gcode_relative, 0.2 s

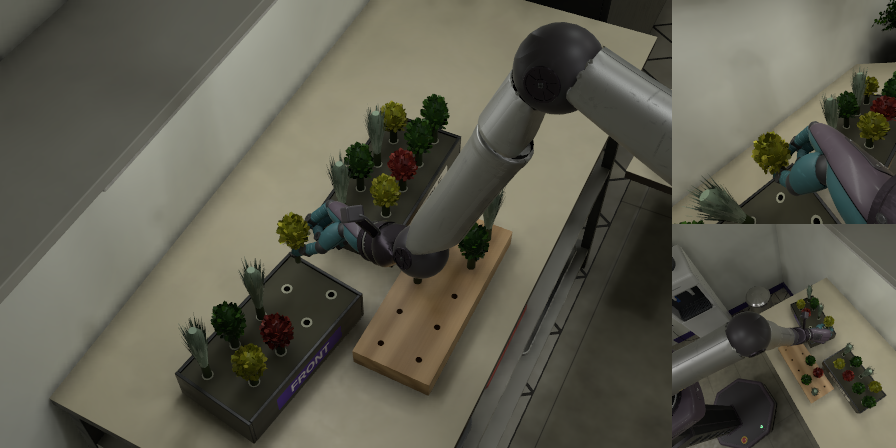R 734 -44 151, 72 36 -60, 45 -89 0, 1, tips 15 36 125, 16 60 126, 6 44 66, -10 41 58, -21 38 53. Base. Camera 282 682 1257, 29 -55 -78, -91 -40 -6

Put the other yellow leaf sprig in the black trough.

G91 G1 X5.5 Y13.1 Z-9.8 A0.0 B0.0 C0.0 S0.0
